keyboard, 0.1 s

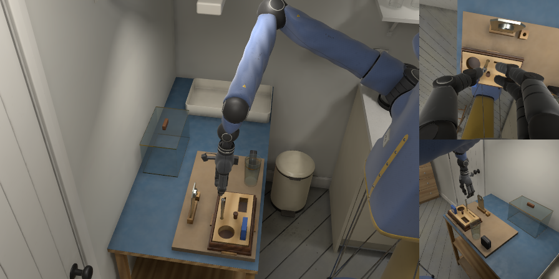R 63 1224 1131, -6 100 -6, 5 7 100, 24, tips 0 -24 176, 15 22 178, -15 22 178. Base. Camera 1463, 1 66 75, 100 -2 0

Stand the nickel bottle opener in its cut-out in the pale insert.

> a4 r2 w3 k1 e4 l1 z22
